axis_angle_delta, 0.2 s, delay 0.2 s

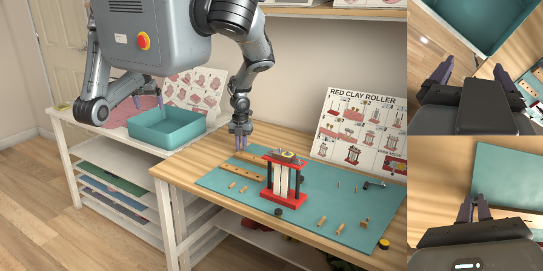R 450 42 34, 0 0 -100, 35 -94 0, 17. L 255 382 226, 23 12 -97, 49 -87 1, 94. Base. Camera -712 -811 783, 66 61 -43, 65 -76 -7

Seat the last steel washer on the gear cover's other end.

right position: -1.7 -2.3 7.2; rotation: -0.01 0.02 1.00 8.7; gripper: 0.0
left position: 0.0 0.0 0.0
base: 0.0 0.0 0.0
